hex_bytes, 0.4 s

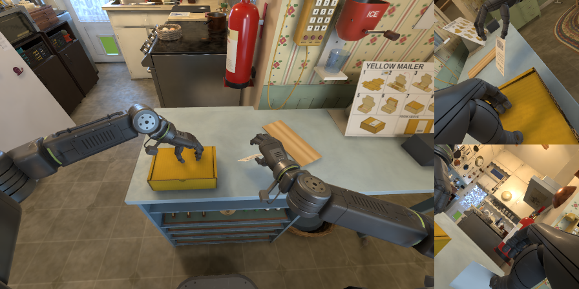R 123 412 337, -21 75 63, -23 -66 71, 38, tips 12 14 104, 17 65 105, 3 65 105, -11 66 102, -23 67 92. L -87 464 345, 3 100 -8, -96 0 -28, 36, tips 13 -15 104, 17 -64 106, 3 -64 105, -10 -64 102, -23 -66 92. Base. Head -3 48. Camera 1348, 1 75 66, 100 -1 0

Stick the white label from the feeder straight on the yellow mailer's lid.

8027FE7FA80080080086180080080080080080080080080080080080080080080098586987D8008008008B8800800800800800800800800800800800800800800800800800800800800
